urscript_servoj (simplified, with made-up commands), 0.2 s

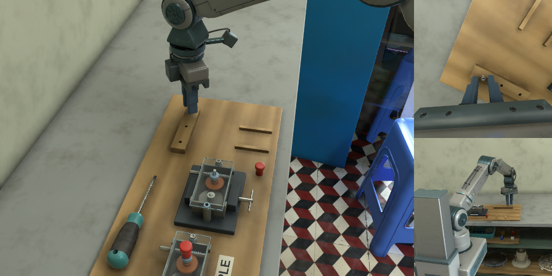R joints 17 56 8 62 -7 62 -50, 705 -146 868, 0 1 -100, -66 75 1, 18. Torso joints 492. Camera 414 541 1438, 26 -70 -67, -94 -34 -1
servoj([0.2986, 0.9799, 0.1456, 1.0895, -0.1268, 1.0846, -0.8739])
rq_move(214)
set_torso([0.492])

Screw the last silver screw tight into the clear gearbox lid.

servoj([0.2987, 0.9906, 0.1443, 1.0970, -0.1278, 1.0655, -0.8729])
